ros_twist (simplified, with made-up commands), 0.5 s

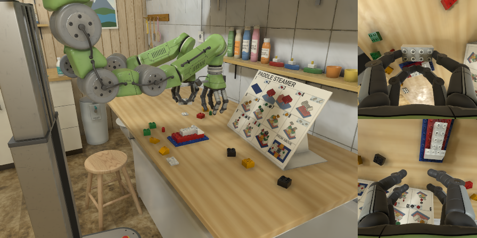R 560 -43 1001, 0 0 -100, -24 97 0, 42, tips 19 -29 146, 18 29 147, -18 29 147, -18 -28 147. L 485 108 1001, 0 0 -100, 97 -24 0, 57, tips 19 36 146, 18 -37 146, -18 -6 145, -18 3 145. Base. Camera 133 -989 1360, 26 89 -36, 96 -29 -2

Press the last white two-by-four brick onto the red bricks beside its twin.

right_twist: {linear: {x: 0.000, y: 0.001, z: -0.021}, angular: {x: 0.00, y: 0.00, z: 0.00}}
right_gripper: {position: 0.042}
right_thumb: {thumb_x: 0.000, thumb_y: 0.000, thumb_z: 0.000}
right_index: {index_x: 0.000, index_y: 0.000, index_z: 0.000}
right_middle: {middle_x: 0.000, middle_y: 0.000, middle_z: 0.000}
right_ring: {ring_x: 0.000, ring_y: 0.000, ring_z: 0.000}
left_twist: {linear: {x: 0.001, y: 0.001, z: -0.020}, angular: {x: 0.00, y: 0.01, z: 0.00}}
left_gripper: {position: 0.042}
left_thumb: {thumb_x: 0.000, thumb_y: 0.000, thumb_z: 0.000}
left_index: {index_x: 0.000, index_y: 0.000, index_z: 0.000}
left_middle: {middle_x: 0.000, middle_y: 0.000, middle_z: 0.000}
left_ring: {ring_x: 0.000, ring_y: 0.000, ring_z: 0.000}
cmd_vel: {linear: {x: 0.001, y: 0.000}, angular: {z: 0.000}}
